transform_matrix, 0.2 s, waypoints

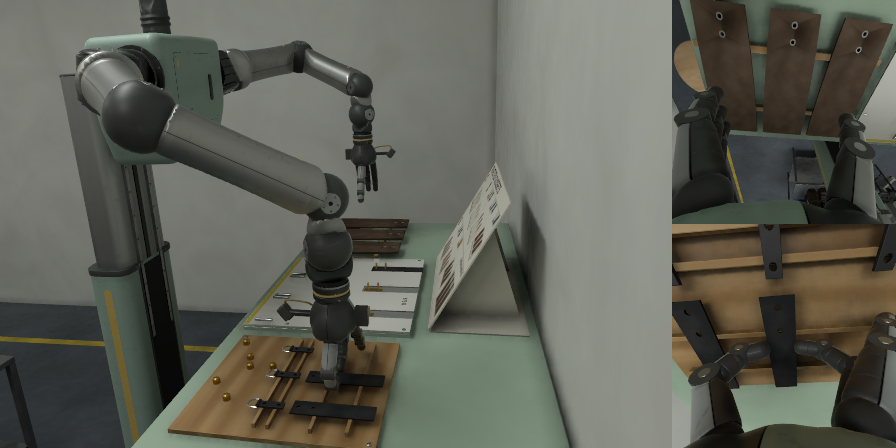R 524 -403 10, 1 0 -100, 0 100 0, 25, tips 0 -24 129, 23 97 134, 0 19 131, -23 98 133. L 444 398 146, -1 0 -100, 1 -100 0, 126, tips 0 76 145, 23 -74 147, 0 -74 147, -23 -74 147. Base. Camera 718 -1165 505, -22 94 -28, 98 21 -6
right matrix: -1.000 0.001 0.007 0.524 0.001 1.000 0.001 -0.403 -0.007 0.001 -1.000 0.010; gripper: 0.025; thumb: 0.000 -0.024 0.129; index: 0.023 0.097 0.134; middle: 0.000 0.019 0.131; ring: -0.023 0.098 0.133
left matrix: 1.000 0.007 -0.010 0.444 0.007 -1.000 -0.005 0.398 -0.010 0.005 -1.000 0.146; gripper: 0.126; thumb: 0.000 0.076 0.145; index: 0.023 -0.074 0.147; middle: 0.000 -0.074 0.147; ring: -0.023 -0.074 0.147
base: 0.000 0.000 0.000

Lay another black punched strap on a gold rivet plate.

right matrix: -1.000 0.001 0.007 0.524 0.001 1.000 0.001 -0.402 -0.007 0.001 -1.000 0.023; gripper: 0.010; thumb: 0.000 -0.019 0.126; index: 0.023 0.091 0.138; middle: 0.000 0.009 0.127; ring: -0.023 0.092 0.138
